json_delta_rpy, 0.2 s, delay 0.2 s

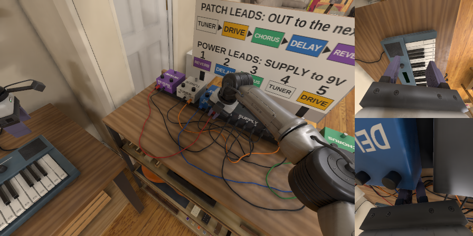R 715 -21 53, 11 28 -95, -35 -89 -30, 12. L 427 561 148, 0 0 -100, -67 -74 0, 59. Base. Camera 235 19 515, 66 16 -73, 23 -97 0

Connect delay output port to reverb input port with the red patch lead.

{"right": {"position": {"x": -1.9, "y": 0.4, "z": 2.3}, "grip": 0.29}, "base": {"forward": 0.3, "left": -0.1, "turn_left": 0.0}}
